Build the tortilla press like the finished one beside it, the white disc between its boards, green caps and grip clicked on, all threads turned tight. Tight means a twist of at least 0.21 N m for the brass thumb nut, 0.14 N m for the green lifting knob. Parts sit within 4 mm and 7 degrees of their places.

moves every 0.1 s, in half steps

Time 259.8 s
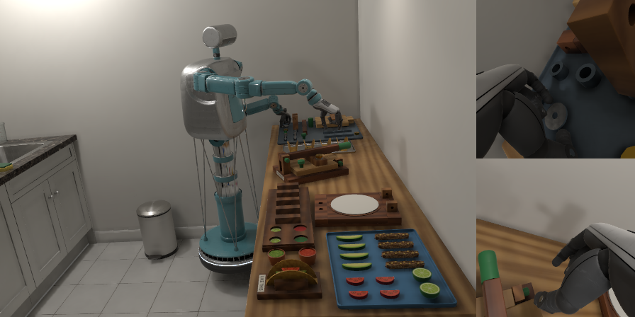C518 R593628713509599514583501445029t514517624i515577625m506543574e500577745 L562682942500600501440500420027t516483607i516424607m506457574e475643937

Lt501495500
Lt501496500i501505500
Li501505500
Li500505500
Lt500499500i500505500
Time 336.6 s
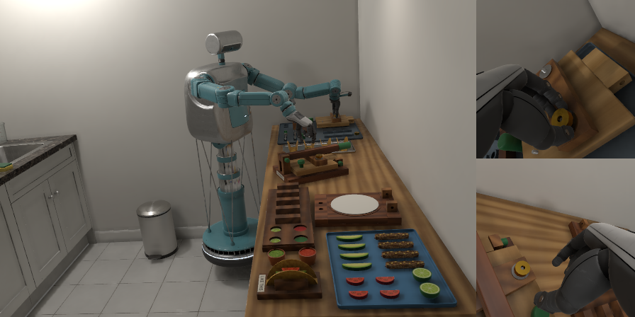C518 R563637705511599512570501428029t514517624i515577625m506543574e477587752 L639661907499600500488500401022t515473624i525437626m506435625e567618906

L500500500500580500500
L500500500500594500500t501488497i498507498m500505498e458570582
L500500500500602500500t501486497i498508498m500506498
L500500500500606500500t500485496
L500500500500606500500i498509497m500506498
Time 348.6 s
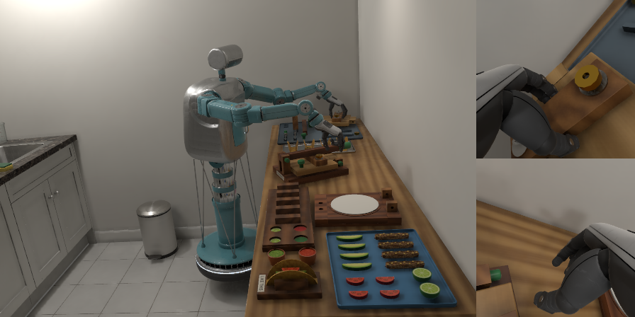C518 R590646693508599514583501445029t514517624i515577625m506543574e494603715 L644668923500600500405500530054t516485625i524416625m506416625e552627925

Lt499501500
Lt500490499i499506500m500506499
Lt502477496i499513499m500512498
Lt503467491i498517498m500517496
hold
Lt503468490i498518497m499517496
Lt503468491
hold
Li499518498
hold
hold
L502498499
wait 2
L500480500
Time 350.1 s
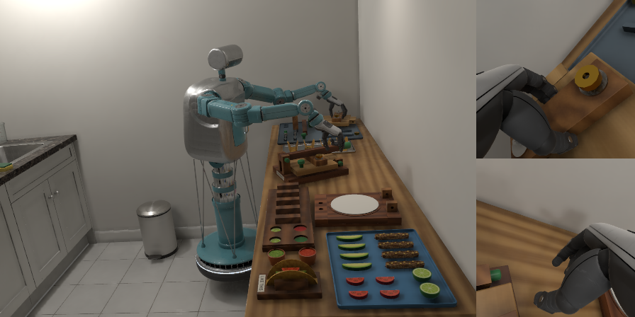C518 R590646693508599514583501445029t514517624i515577625m506543574e494603715 L644668923500600500405500531050t515483624i524419625m506418625e552627925

L500460500
L503434500500496497500
L500412500500488500500
L499400498500474500500
L499396498500460500500
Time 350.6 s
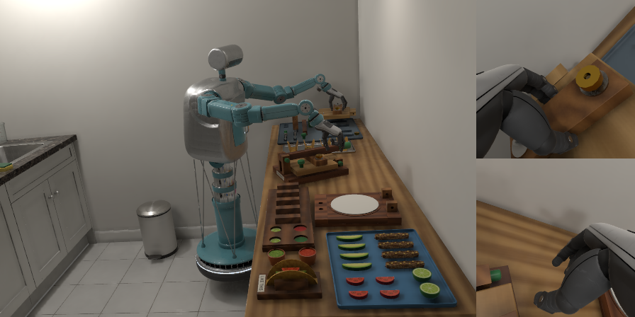C518 R590646693508599514583501445029t514517624i515577625m506543574e494603715 L645653923500600500402500521050t516483624i524419626m506418625e552622927

L499402498500456500500
L498408501500458500500
L497430500500468500500
L499450498498480501500
L499472498498490501500
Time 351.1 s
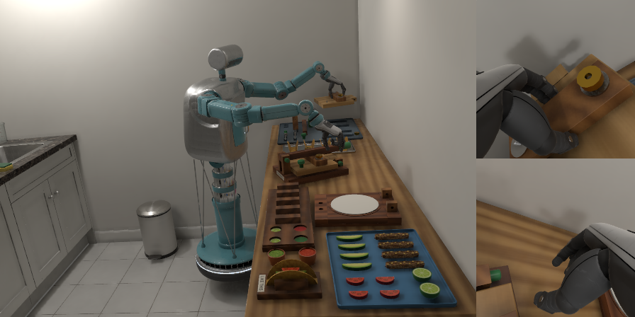C518 R590646693508599514583501445029t514517624i515577625m506543574e494603715 L645634923500600500401500489050t516483624i524419626m506419625e555616925

hold
hold
hold
hold
B500499500
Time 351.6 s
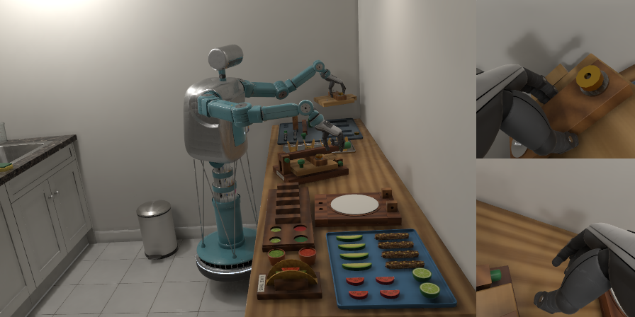C518 R590646694508599514583501445029t514517624i515577625m506543574e494603715 L645633923500600500401500488050t516483624i524419626m506419625e555616925

B500498500
B501497500
B501497500
Lt501467490i499517497 B501496500
B501495500
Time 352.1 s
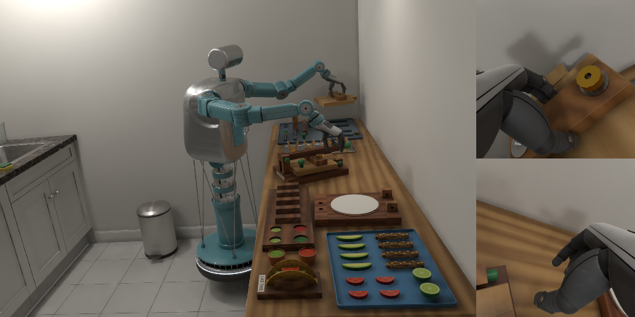C518 R590647692508599514583501445029t514517624i515577625m506543574e494603714 L645633922500600500401500488050t516483624i524419626m506418625e555616923

B501494500
B501494500
B502493500
B502493500
B502492500
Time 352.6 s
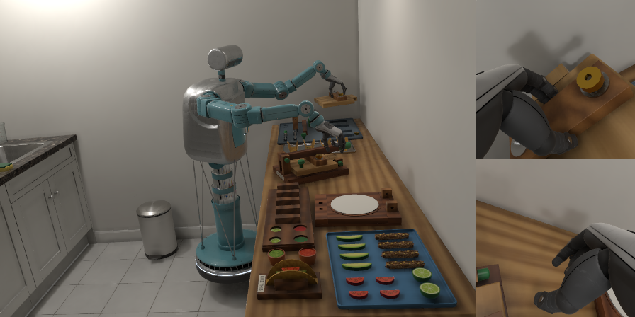C518 R589646688508599514583501445029t514517624i515577625m506543574e494603710 L644633918500600500401500488050t515484624i524419625m506418625e555616920

B501492500
B501491500
B502491500
B503490500
B502490500
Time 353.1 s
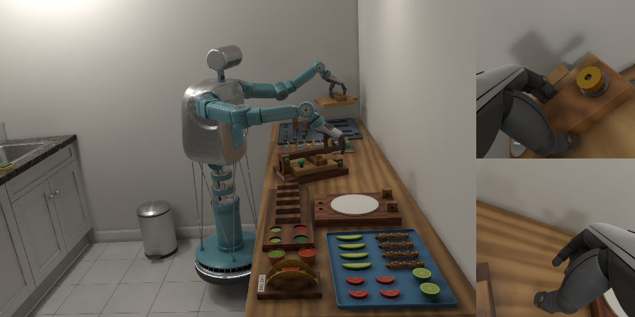C518 R589646683508599514583501445029t514517624i515577625m506543574e493603705 L643633913500600500401500488050t515484624i524419625m506418625e554616914

B502490500
B502490500
B502490500
Lt504467491m500516497 B502490500
B502490500
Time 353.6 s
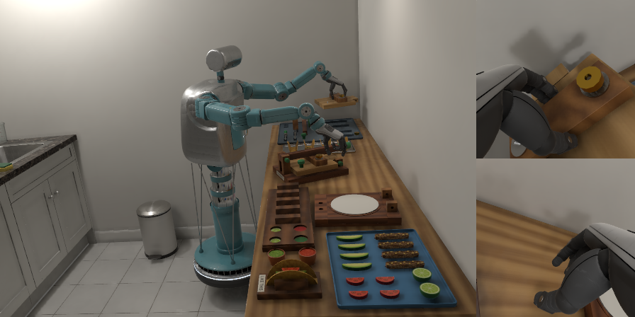C518 R588647677508599514583501445029t514517624i515577625m506543574e492603699 L643633907500600500401500488050t515484624i524419625m506418625e553616909

B502489500
B503489500
B503490500
B502491500
B502491500
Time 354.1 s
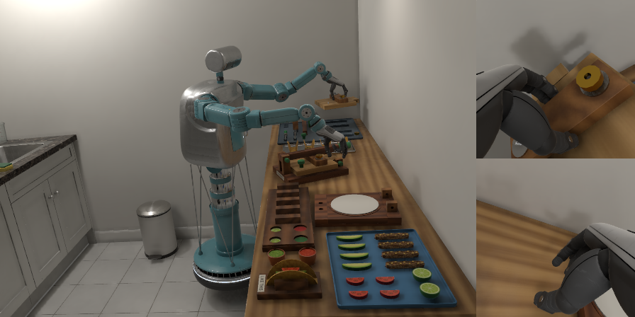C518 R587647672508599514583501445029t514517624i515577625m506543574e492603693 L642633901500600500401500488050t516484625i524419625m507419625e553616903

L497492500 B502491500
B502491500
B501492500
B501493500
B501493500
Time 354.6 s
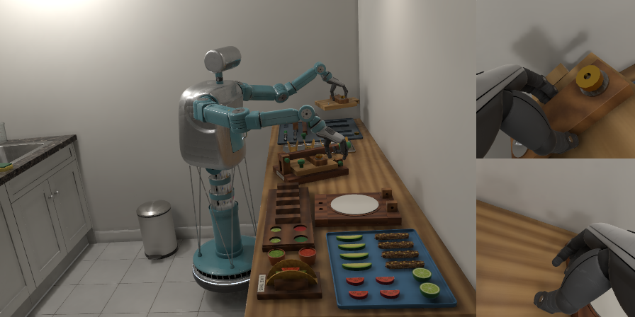C518 R587647667508599514583501445029t514517624i515577625m506543574e491603689 L641633897500600500401500488050t516484625i524419625m507419625e552616898

B502494500
B502495500
B501495500
B500495500
B501496500
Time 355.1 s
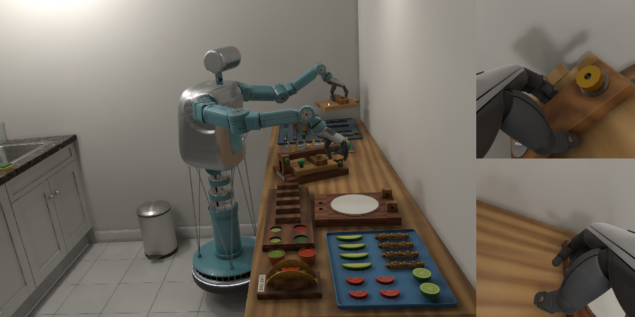C518 R586647664508599514583501445029t514517624i515577625m506543574e491603686 L641633894500600500401500488050t516484625i524419625m507419625e552616895

hold
B500498500
hold
hold
B501499500
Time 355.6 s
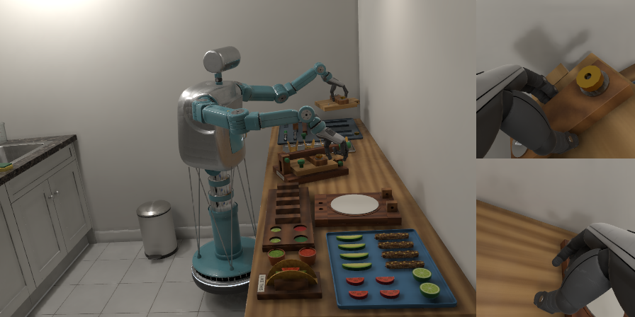C518 R586646663508599514583501445029t514517624i515577625m506543574e490603685 L641633892500600500401500488050t516484625i524419625m507419625e551616894

B501497500
B501494500
B502492500
B502491500
B502491500
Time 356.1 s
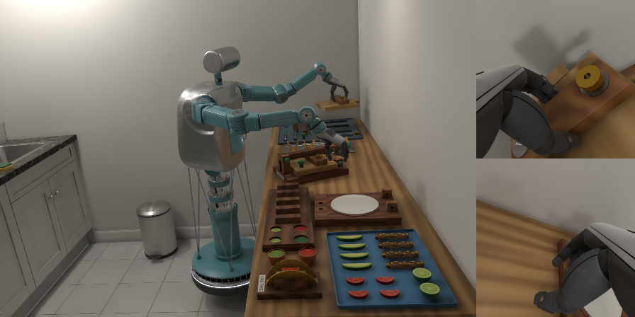C518 R586647659508599514583501445029t514517624i515577625m506543574e490603681 L640633889500600500401500488050t516484625i524419625m507419625e551616891

B502491500
B502492500
B501493500
B501495500
B501497500
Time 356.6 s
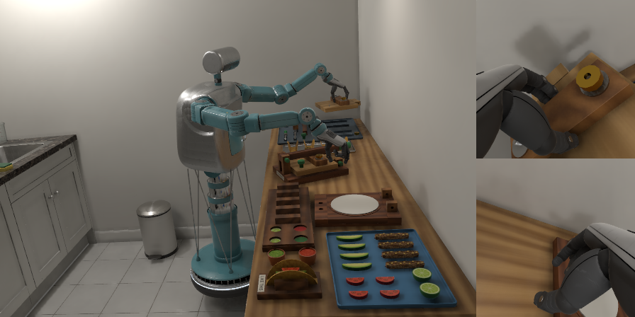C518 R585647655508599514583501445029t514517624i515577625m506543574e490603677 L640633885500600500401500488050t516484625i524419625m507419625e551616887

hold
hold
B500499500
hold
B500499500
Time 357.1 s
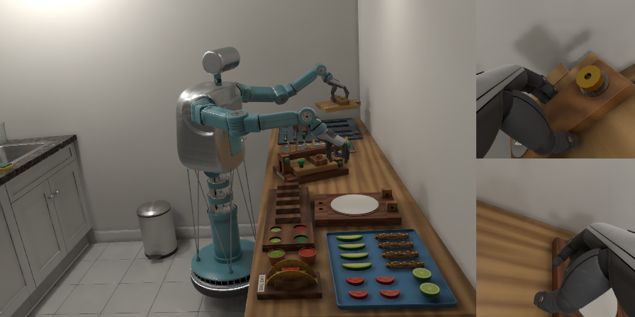C518 R585646655508599514583501445029t514517624i515577625m506543574e489603676 L640633884500600500401500488050t516484625i524419625m507419625e551616886

B500498500
hold
B501498500
B501497500
B501497500
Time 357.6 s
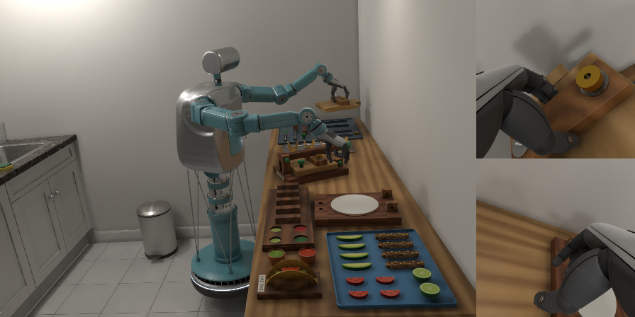C518 R585646654508599514583501445029t514517624i515577625m506543574e489603675 L640633883500600500401500488050t516484625i524419625m507419625e551616885

B501497500
B500497500
B500496500
B501496500
B501496500
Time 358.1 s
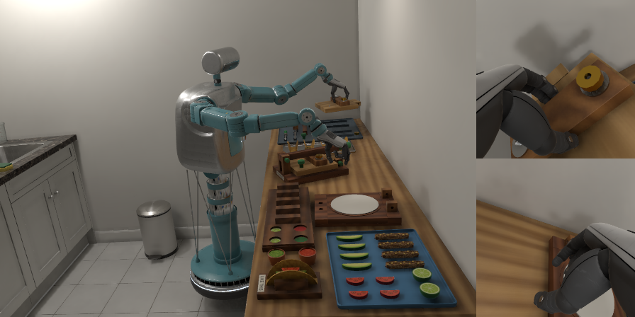C518 R585646652508599514583501445029t514517624i515577625m506543574e489603673 L639633881500600500401500488050t516484625i524419625m507419625e550616883

B501496500
B501495500
B501495500
B501495500
B501495500
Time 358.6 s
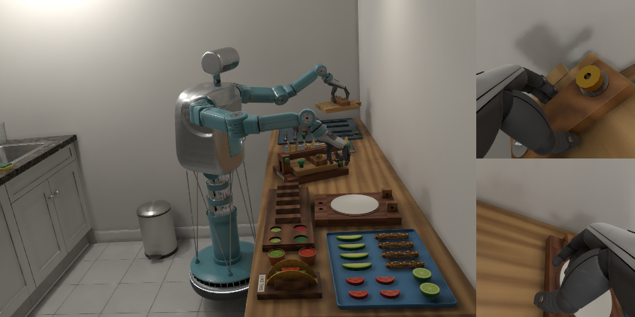C518 R584647649508599514583501445029t514517624i515577625m506543574e489603671 L639633879500600500401500488050t516484625i524419625m507419625e550616880

B501495500
B501495500
B501495500
B501495500
B501495500
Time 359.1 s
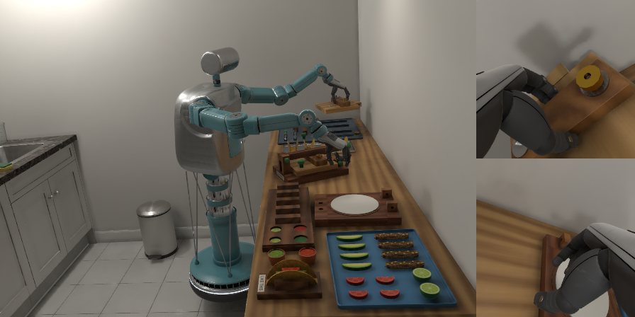C518 R584647646508599514583501445029t514517624i515577625m506543574e488603668 L639633876500600500401500488050t516484625i524419625m507419625e550616877

B501495500
B502495500
B502495500
B501495500
B501495500
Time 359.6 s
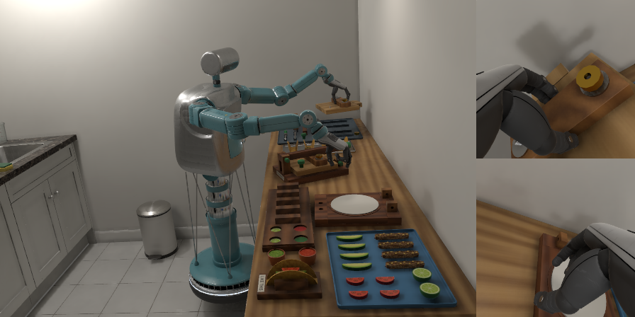C518 R584647643508599514583501445029t514517624i515577625m506543574e488603665 L639633873500600500401500488050t516484625i524419625m507419625e549616875

B501495500
B501495500
B501496500
B501496500
B500496500
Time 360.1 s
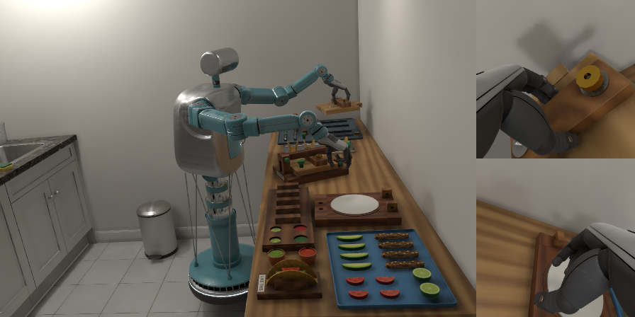C518 R584646641508599514583501445029t514517624i515577625m506543574e488603662 L638633870500600500401500488050t516484625i524419625m507419625e549616872

B500496500
B501496500
B501497500
B501497500
hold
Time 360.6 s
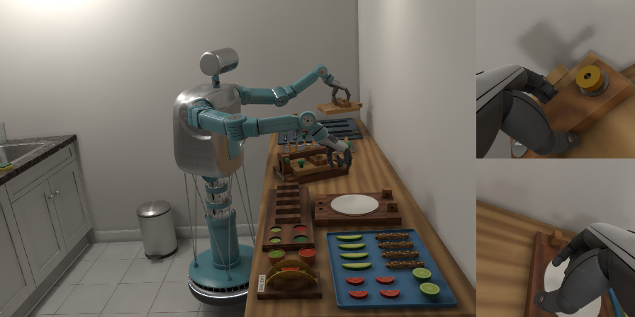C518 R583647639508599514583501445029t514517624i515577625m506543574e488603660 L638633868500600500401500488050t516484625i524419625m507419625e549616870

B500498500
B500498500
B500498500
hold
B501499500
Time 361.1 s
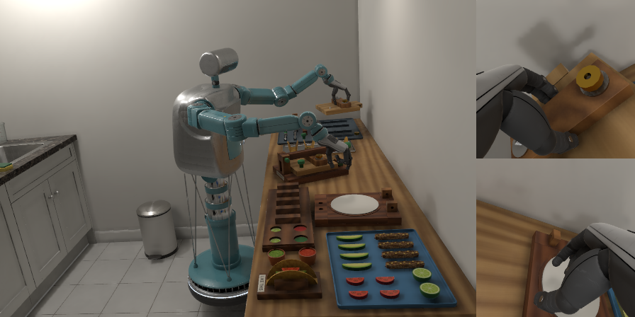C518 R583647638508599514583501445029t514517624i515577625m506543574e487603660 L638633867500600500401500488050t516484625i524419625m507419625e548616869

hold
hold
B500499500
B500497500
B501495500
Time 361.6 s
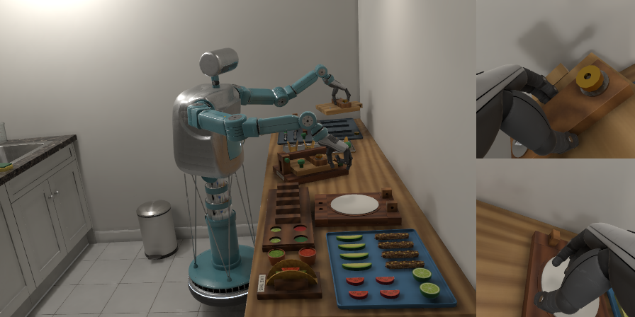C518 R583646637508599514583501445029t514517624i515577625m506543574e487603659 L638633867500600500401500488050t516484625i524419625m507419625e548616868

B502493500
B502492500
B502491500
B502491500
B502491500
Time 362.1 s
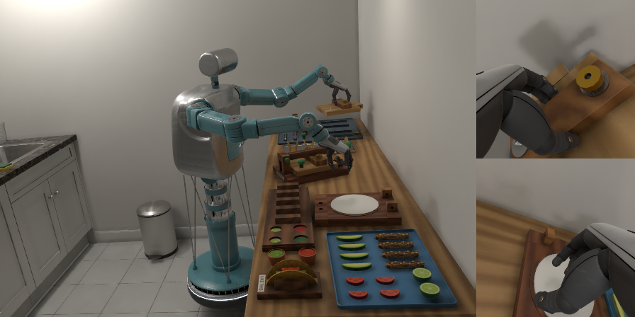C518 R583646632508599514583501445029t514517624i515577625m506543574e487603654 L637633862500600500401500488050t516484625i524419625m507419625e548616864

B501491500
B501493500
B501495500
B501497500
hold
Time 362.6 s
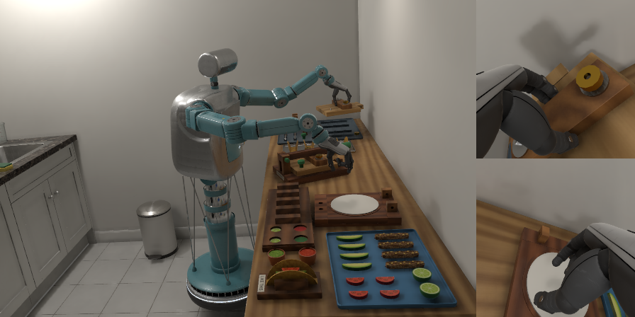C518 R582647629508599514583501445029t514517624i515577625m506543574e486603651 L637633859500600500401500488050t516484625i524419625m507419625e547616860

B500499500
hold
hold
B500499500
B501498500
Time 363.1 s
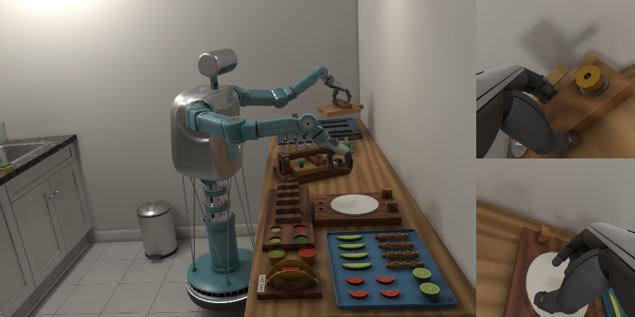C518 R582646629508599514583501445029t514517624i515577625m506543574e486603650 L637633858500600500401500488050t516484625i524419625m507419625e547616860

hold
B500498500
B500497500
B501497500
B501497500
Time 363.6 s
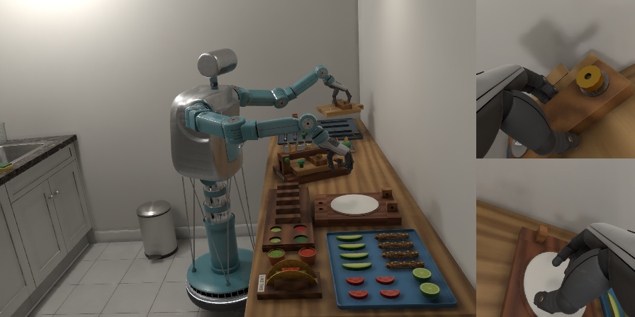C518 R582646627508599514583501445029t514517624i515577625m506543574e486603649 L636633857500600500401500488050t516484625i524419625m507419625e547616859

B501496500
B501496500
B501496500
B501496500
B501496500
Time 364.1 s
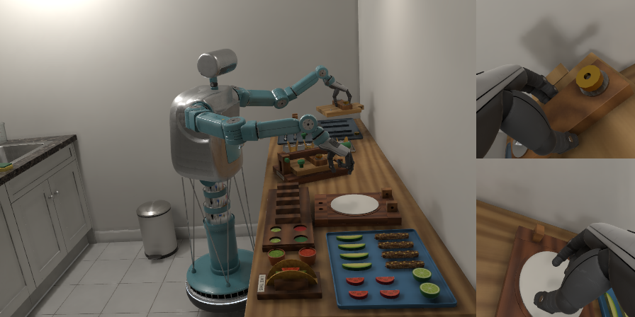C518 R582647625508599514583501445029t514517624i515577625m506543574e486603647 L636633855500600500401500488050t516484625i524419625m507419625e547616856

B501496500
B501495500
B501495500
B501495500
B501495500
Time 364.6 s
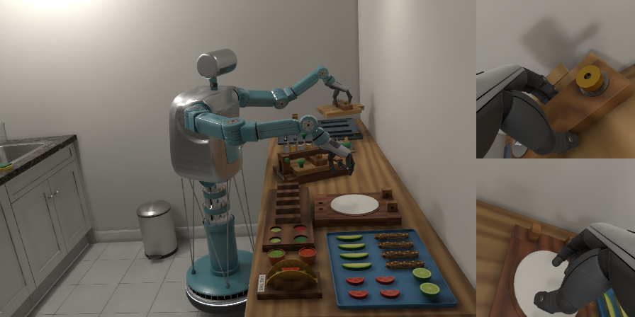C518 R581647622508599514583501445029t514517624i515577625m506543574e486603644 L636633852500600500401500488050t516484625i524419625m507419625e547616854

B501495500
B501495500
B501495500
B501495500
B501495500
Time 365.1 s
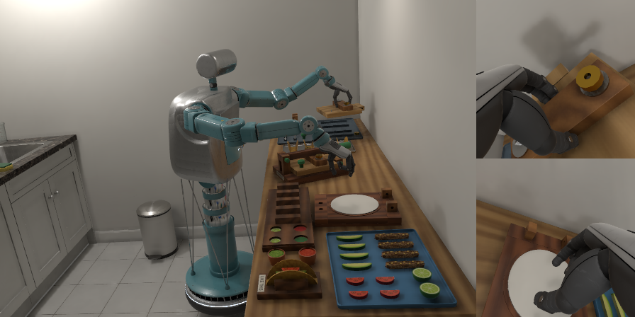C518 R581647619508599514583501445029t514517624i515577625m506543574e485603641 L636633849500600500401500488050t516484625i524419625m507419625e546616851

B501495500
B501495500
B501495500
B501495500
B501495500
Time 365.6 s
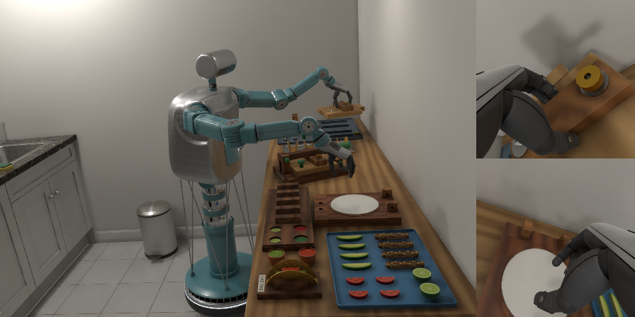C518 R581647617508599514583501445029t514517624i515577625m506543574e485603638 L635633846500600500401500488050t516484625i524419625m507419625e546616848

B501495500
B501495500
B501496500
B501496500
B501496500
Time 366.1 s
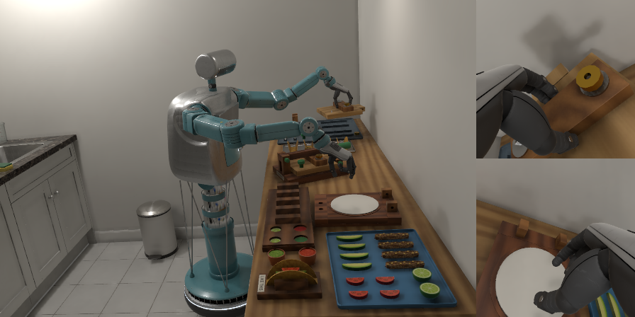C518 R580646614508599514583501445029t514517624i515577625m506543574e485603636 L635633844500600500401500488050t516484625i524419625m507419625e546616845

B501497500
B500497500
B500497500
B501497500
hold
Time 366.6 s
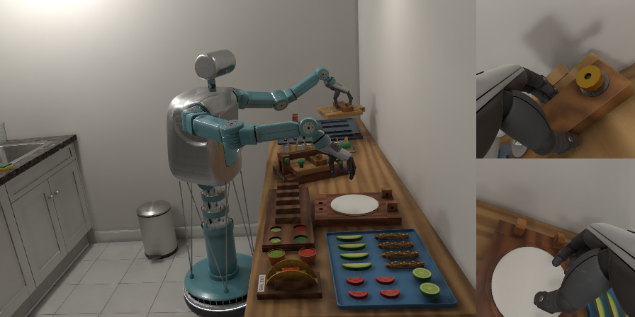C518 R580646612508599514583501445029t514517624i515577625m506543574e484603634 L635633842500600500401500488050t516484625i524419625m507419625e545616844

B500498500
hold
B500499500
hold
B501499500
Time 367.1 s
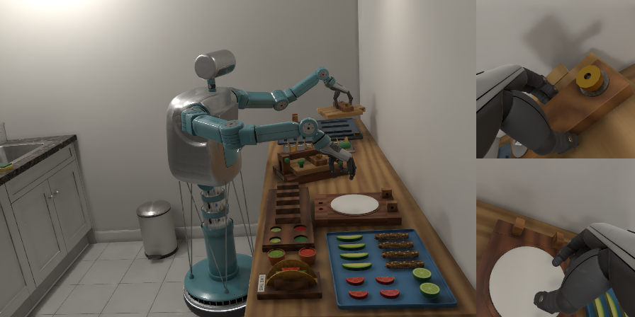C518 R580647612508599514583501445029t514517624i515577625m506543574e484603633 L635633841500600500401500488050t516484625i524419625m507419625e545616843

hold
hold
B500499500
B500498500
B500497500
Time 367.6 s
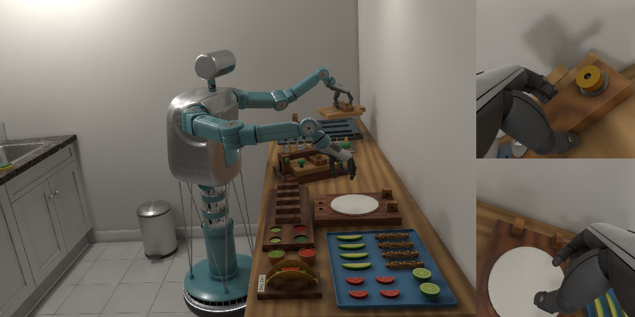C518 R580646611508599514583501445029t514517624i515577625m506543574e484603633 L635633841500600500401500488050t516484625i524419625m507419625e545616842

B501496500
B501496500
B501495500
B501494500
B501494500
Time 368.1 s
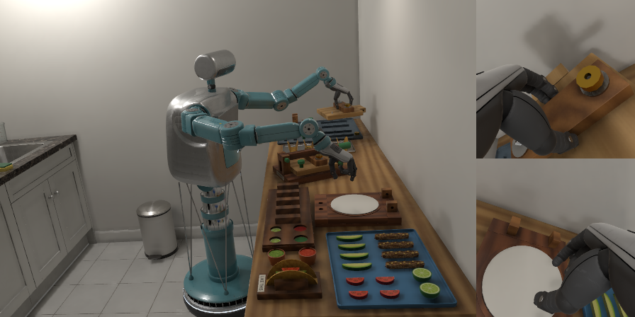C518 R580646608508599514583501445029t514517624i515577625m506543574e484603630 L634633838500600500401500488050t516484625i524419625m507419625e545616840

B502493500
B502493500
B502492500
B502491500
B502491500
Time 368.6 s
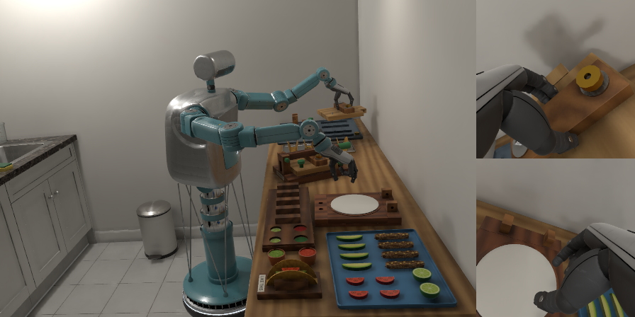C518 R579646604508599514583501445029t514517624i515577625m506543574e483603626 L634633834500600500401500488050t516484625i524419625m507419625e545616835

B502491500
B502491500
B502490500
B502490500
B502490500
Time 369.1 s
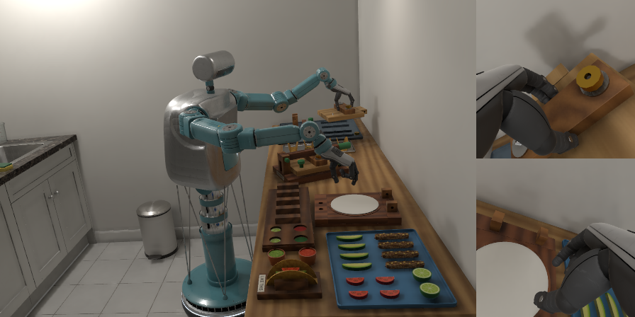C518 R578647599508599514583501445029t514517624i515577625m506543574e483603620 L633633828500600500401500488050t516484625i524419625m507419625e544616830

B502489500
B502489500
B502490500
B502490500
B502490500
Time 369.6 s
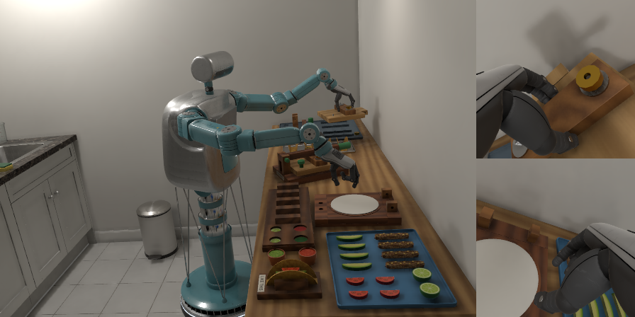C518 R578646593508599514583501445029t514517624i515577625m506543574e482603614 L632633822500600500401500488050t516484625i524419625m507419625e543616824

B502490500
B502491500
B502491500
B502491500
Lm498516496 B502492500
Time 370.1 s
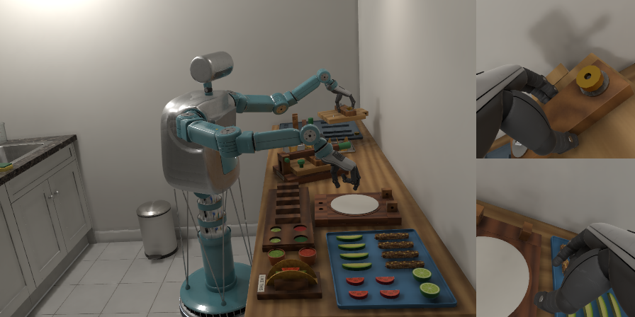C518 R577646587508599514583501445029t514517624i515577625m506543574e481603609 L632633817500600500401500488050t516484625i524419625m507419625e542616819

B502492500
B502493500
B501493500
B501494500
B501495500
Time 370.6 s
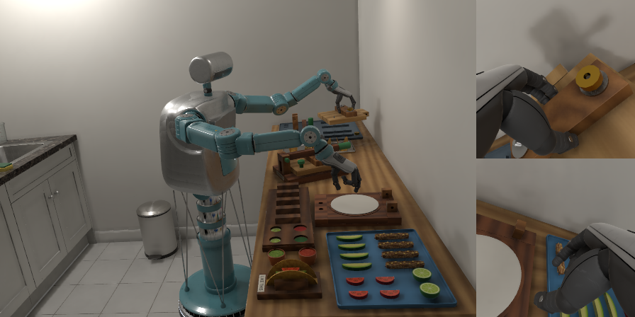C518 R576647583508599514583501445029t514517624i515577625m506543574e481603605 L631633813500600500401500488050t516484625i524419625m505419625e542616815

B501496500
B501496500
B501497500
B500498500
hold
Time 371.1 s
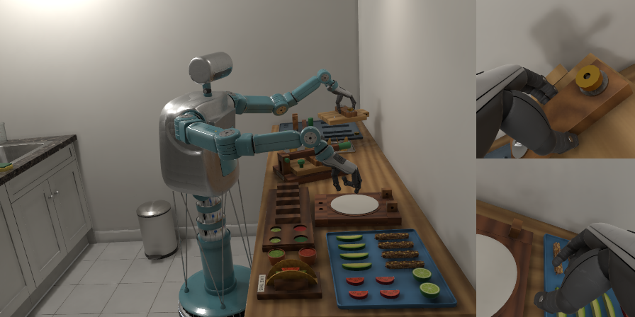C518 R576647581508599514583501445029t514517624i515577625m506543574e480603603 L631633811500600500401500488050t516484625i524419625m505419625e542616813

B500499500
hold
B501499500
B501498500
B500497500
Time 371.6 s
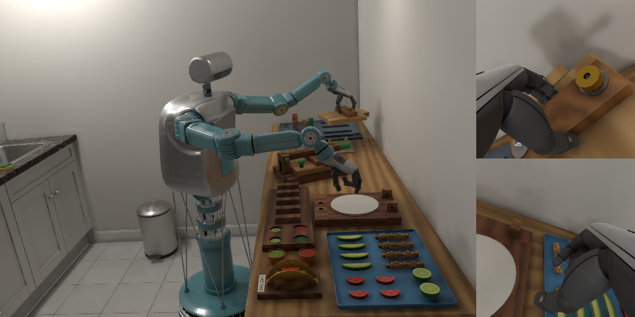C518 R576646581508599514583501445029t514517624i515577625m506543574e481603603 L631633811500600500401500488050t516484625i524419625m505419625e542616812

Lt501467491 B500496500
B501495500
B502494500
B502493500
B501493500
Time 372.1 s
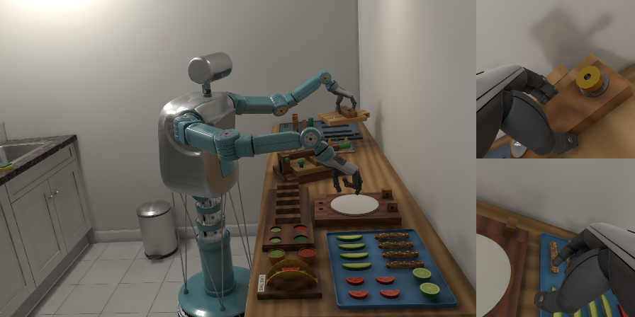C518 R576647578508599514583501445029t514517624i515577625m506543574e480603600 L631633807500600500401500488050t515484625i524419625m505419625e541616809

B501493500
B502492500
B502491500
B502490500
B502490500
